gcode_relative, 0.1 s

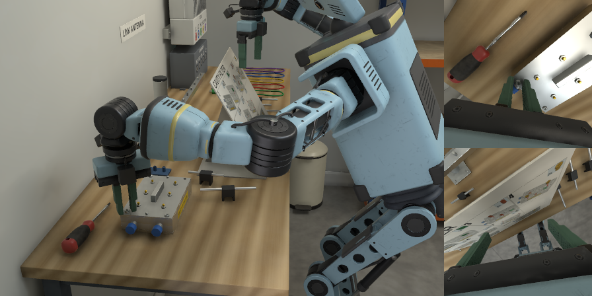R 379 52 1134, 0 0 -100, 0 -100 0, 110. L 418 660 938, 0 0 -100, -62 -78 0, 18. Base. Camera -149 1353 1468, 40 -82 -41, -90 -43 -1

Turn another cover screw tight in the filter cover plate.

T2 G91 G1 X0.0 Y0.0 Z0.0 A0.1 B0.0 C11.1 S0.0
